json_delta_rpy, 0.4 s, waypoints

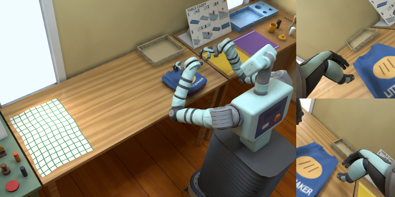R 553 -110 194, 10 17 -98, 99 7 11, 26, tips 13 20 104, 18 59 105, 3 59 105. L 544 102 192, 12 -15 -98, -99 -8 -11, 26, tips 13 -20 104, 18 -58 105, 3 -59 105. Base. Camera -445 1174 1491, 52 -44 -73, -60 -80 6

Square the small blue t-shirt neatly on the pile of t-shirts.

{"right": {"position": {"x": -79.6, "y": 19.4, "z": -102.2}, "thumb": {"thumb_x": -0.1, "thumb_y": 0.1, "thumb_z": 0.0}, "index": {"index_x": 0.0, "index_y": 0.1, "index_z": 0.0}, "middle": {"middle_x": 0.0, "middle_y": 0.2, "middle_z": 0.1}}, "left": {"position": {"x": -86.6, "y": -39.5, "z": -101.7}, "rotation": {"roll": 0.0, "pitch": 0.3, "yaw": -0.4}, "thumb": {"thumb_x": 0.0, "thumb_y": -0.1, "thumb_z": 0.0}, "index": {"index_x": 0.0, "index_y": 0.3, "index_z": 0.0}, "middle": {"middle_x": 0.0, "middle_y": -0.1, "middle_z": 0.0}}, "base": {"forward": 0.1, "left": -0.1, "turn_left": 0.0}}
